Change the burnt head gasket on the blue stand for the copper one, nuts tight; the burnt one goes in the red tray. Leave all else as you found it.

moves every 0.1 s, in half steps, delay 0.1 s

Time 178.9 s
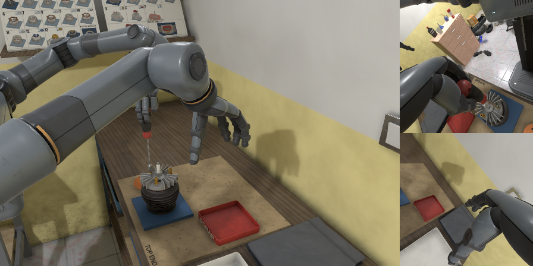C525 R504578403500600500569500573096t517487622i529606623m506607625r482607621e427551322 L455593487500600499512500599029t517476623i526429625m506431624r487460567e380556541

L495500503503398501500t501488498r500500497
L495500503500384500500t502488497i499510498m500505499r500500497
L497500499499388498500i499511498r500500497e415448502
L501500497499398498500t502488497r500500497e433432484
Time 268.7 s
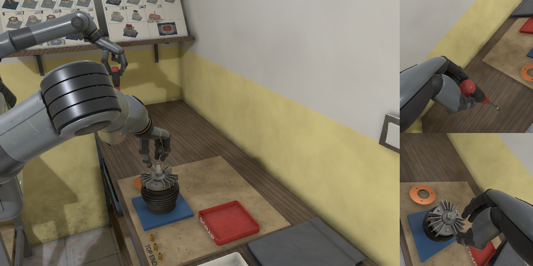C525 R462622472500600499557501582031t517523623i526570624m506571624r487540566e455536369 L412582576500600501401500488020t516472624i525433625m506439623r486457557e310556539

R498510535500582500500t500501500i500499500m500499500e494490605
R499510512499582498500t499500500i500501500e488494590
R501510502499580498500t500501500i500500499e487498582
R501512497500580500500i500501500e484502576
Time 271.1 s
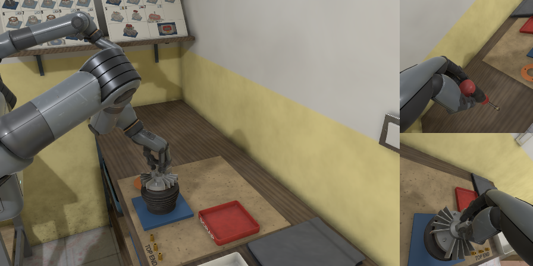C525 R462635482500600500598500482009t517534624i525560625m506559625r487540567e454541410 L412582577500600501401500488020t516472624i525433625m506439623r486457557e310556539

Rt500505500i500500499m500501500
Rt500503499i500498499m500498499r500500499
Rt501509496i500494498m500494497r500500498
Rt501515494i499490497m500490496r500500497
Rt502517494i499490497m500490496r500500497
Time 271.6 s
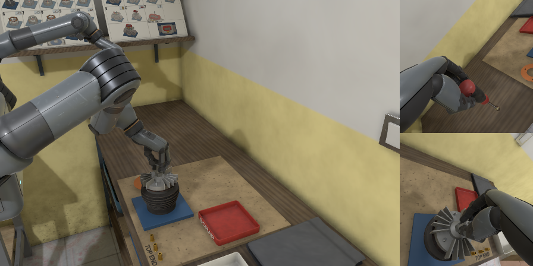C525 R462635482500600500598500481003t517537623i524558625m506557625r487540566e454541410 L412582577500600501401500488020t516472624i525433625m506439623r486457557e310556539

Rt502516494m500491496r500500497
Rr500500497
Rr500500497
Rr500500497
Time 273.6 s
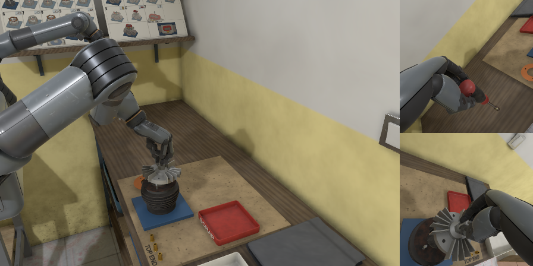C525 R467625474500600500598500482002t517538623i524557625m506555624r487542557e454535400 L412582577500600500401500488020t516472624i525433625m506439623r486457557e310556539

R547498417e508496417
R545502422e505502418
R540516429e505510432
R534534439e507518449
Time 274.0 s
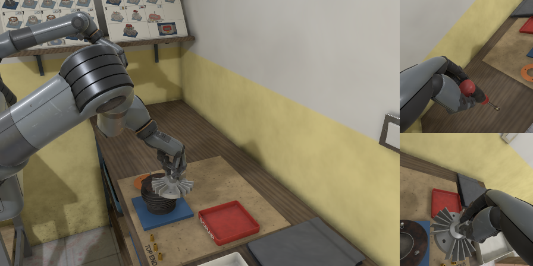C525 R477626456500600500598500482002t517538623i524557625m506555624r487542557e456534382 L412582577500600501401500488020t516472624i525433625m506439623r486457557e310556539

R529556448e513526468
R525570457e517534484
R516578471
R509582482e528560501
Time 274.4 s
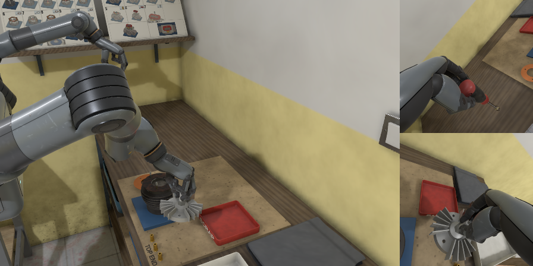C525 R483639446500600499598500482002t517538623i524557625m506555624r487542557e458540374 L412582577500600501401500489020t516472624i525433625m506439623r486457557e310556539

R503582492
R499578498e525566509
R498564501e520562508 Lm499502499
R497548499
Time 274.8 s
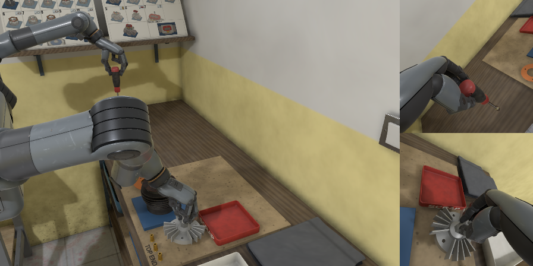C525 R484658444500600499598500482002t517538623i524557625m506555624r487542557e464553376 L412582577500600501401500488020t516472624i525433625m506439623r486457557e310556539

R497522499
R497504499
hold
hold
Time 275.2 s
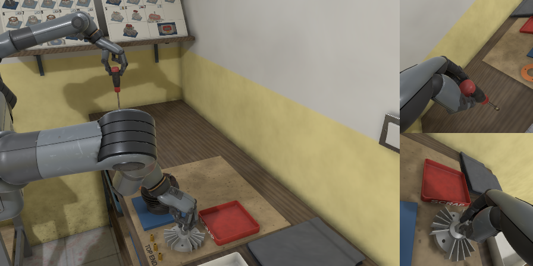C525 R484663444500600499598500482002t517538623i524557625m506555624r487542557e466559377 L412582577500600501401500488020t516472624i525433625m506440623r486457557e310555539

hold
Rt501515494i499490496m500493496r500501499
R500500500
R499504498
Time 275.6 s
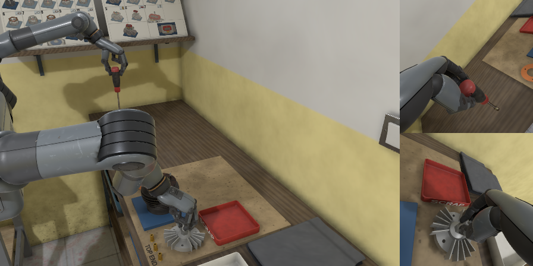C525 R484663444500600499598500482002t517538623i524557625m506555624r486543556e466559377 L412582577500600501401500488020t516472624i525433625m506440623r486457557e310556539

R499506498
R499508498
R500510500
R499496498
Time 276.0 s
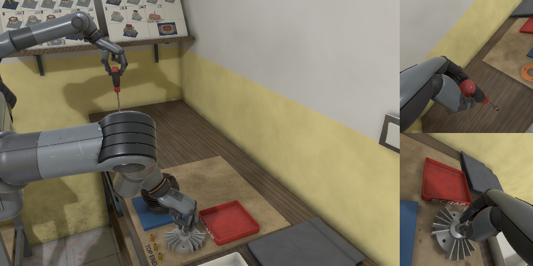C525 R484664444501600499598499482002t517537623i524556624m506555624r486543556e466560377 L412582577500600501401500488020t516472624i525433625m506440623r486457557e310555539

hold
hold
hold
hold
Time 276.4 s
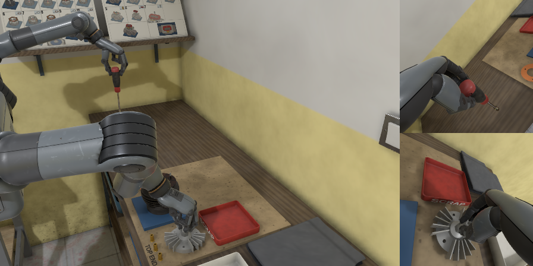C525 R484664444500600499598500482002t517537623i524556624m506555624r486543556e466560377 L412582577500600501401500488020t516472624i525433625m506440623r486457557e310556539

hold
R500500500t501513496i499493498m500495498
Rt500505498i500497499m500498499
Rt500499500i500501500m500501500
Rt500499500m500501500
Rt500499500i500502500m500502500
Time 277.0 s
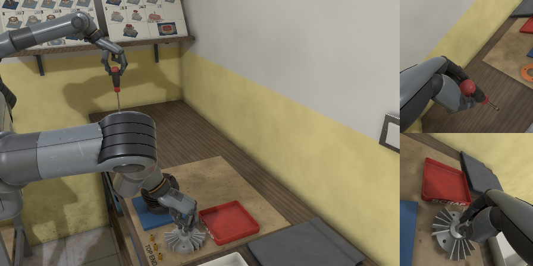C525 R484664444500600499598500482004t517536623i524558625m506556624r486543556e466561377 L412582577500600501401500488020t516472624i525433625m506440623r486457557e310555539

Rt500498500i500502500m500503500
Rt500495500i501505500m500507500r500499501
Rt500489500i501512500m500514500r500499505
Ri501510500m500511500r500497506
Rr500498507
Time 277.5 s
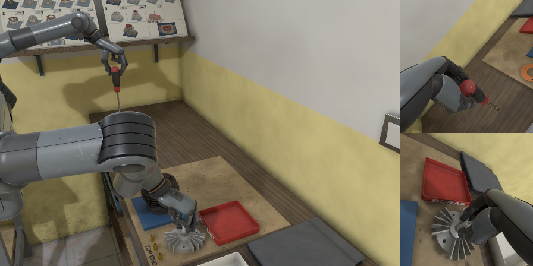C525 R484664444500600499598500482017t517530623i525564625m506564624r487542558e466561377 L412582577500600501401500488020t516472624i525433625m506440623r486457557e310555539

Rr500499505
Rr500500504
hold
hold
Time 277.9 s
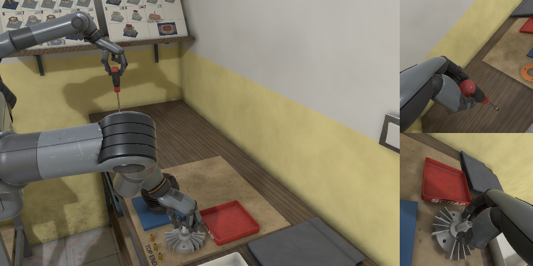C525 R484664444500600499598500482030t517524623i526570625m506570624r487540566e466561377 L412582577500600501401500488020t516472624i525433625m506440623r486457557e310555539

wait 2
R500496500
R498474501
R498448501
R499428498e486458473
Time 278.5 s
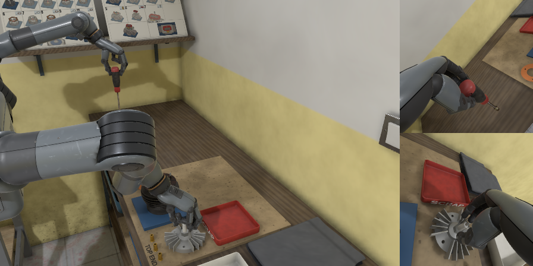C525 R484660444500600500598500482030t517524623i526570625m506571624r487540566e466559376 L412582577500600501401500488020t516472624i525433625m506440623r486457557e310556539

R499422498e483454473
R499448498e489472483
R499480498e496488493
Re499494498
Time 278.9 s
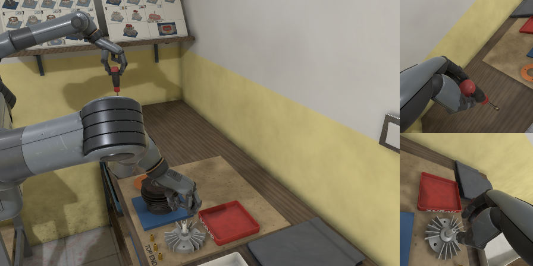C525 R483647444500600500598500482030t517524623i526570625m506571624r487540566e463552371 L412582577500600501401500488020t516472624i525433625m506440623r486457557e310556539

hold
hold
hold
R500500500t500497501i500504501m500497499
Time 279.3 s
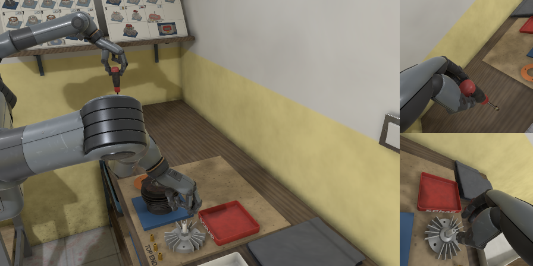C525 R484647444500600499598500482030t517524623i526570625m506571624r487540566e463551371 L412582577500600501401500488020t516472624i525433625m506440623r486457557e310555539

Rt500487502i502515502m500485489
Rt500474501i502525501m500474470
Rt500470498i502525499m500478460
Rt500477497i502520497m500490465
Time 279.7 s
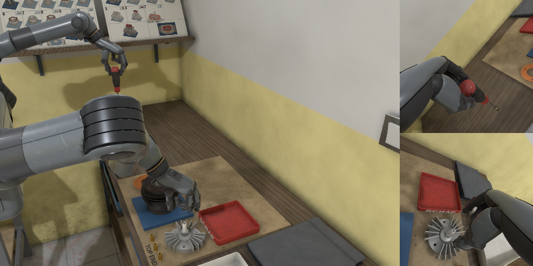C525 R484647444500600499598500482048t517505625i528591627m506548602r487540566e463551371 L412582577500600501401500488020t516472624i525433625m506440623r486457557e310555539

Rm500498485
Rm500499494
Rm500500497
Rm500501497
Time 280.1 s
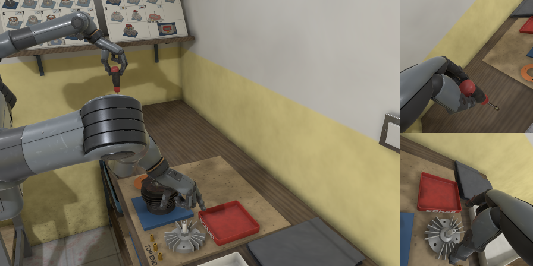C525 R484647444500600499598500482069t517488622i529605624m506543577r487540566e463551371 L412582577500600501401500488020t516472624i525433625m506440623r486457557e310555539

hold
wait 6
R491476539t500510501i499495501
R483452579t500516501i499490501
R477452602500498500500t500516497i499488501e497482581
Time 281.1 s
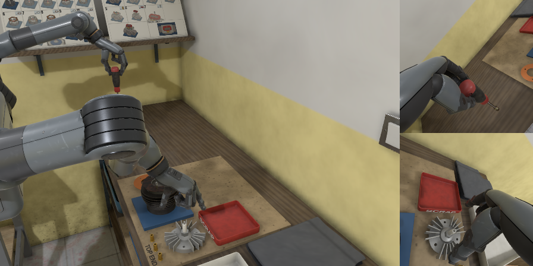C525 R483646447500600500598500481067t517490623i529604624m506544575r487540566e463551374 L412582576500600501401500488020t516472624i525433625m506440623r486457557e310555539

R476466610t501513490i499488496e496492590
R475484611t500512485i499488491e493504599
R476498605t500511488i499488485e489514599
R481518576503498492500i499489488e489520578
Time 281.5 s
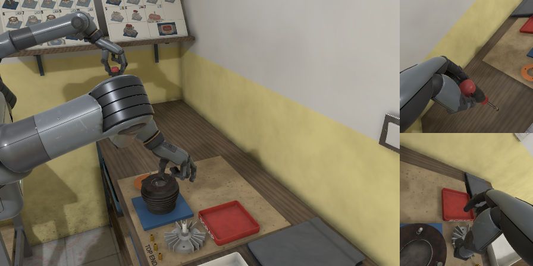C525 R478638470500600499598500482037t517511614i527586621m506544575r487540566e462549393 L412582577500600501401500488020t516472624i525433625m506440623r486457557e310555539

R489532540503498485500i499494493e491522552
R496524514t500502499i500497498
hold
Rt501504499i500496499m500500498r500500499
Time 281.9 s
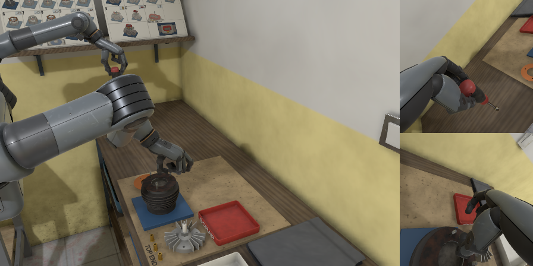C525 R476643482507600500598494483025t517518608i527575609m506544575r487540566e460553406 L412582577500600501401500488020t516472624i525433625m506440623r486457557e310556539

Rt500500501i500499500m500500499r500500501
Rt500504500i499496499m500500499r500500499
Rt500499501i500500501m500500501r500500501
Rt500499500
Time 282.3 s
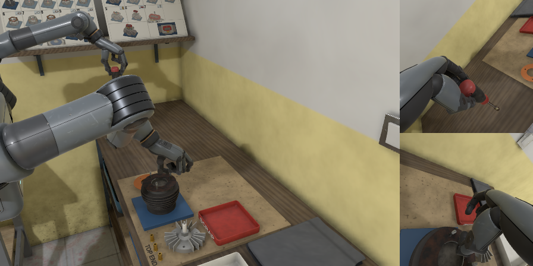C525 R476643481507600501598494483021t517520608i526573608m506544574r487540566e460553406 L412582577500600501401500488020t516472624i525433625m506440623r486457557e310556539

R499500498
hold
hold
hold
R500512500
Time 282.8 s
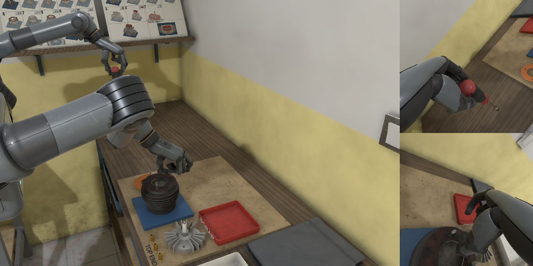C525 R476643481507600501598494483022t517519608i526573609m506544575r487540567e460553406 L412582577500600501401500488020t516472624i525433625m506440623r486457557e310556539

R499524498499502498500
R499528498
R500524500
R500514500
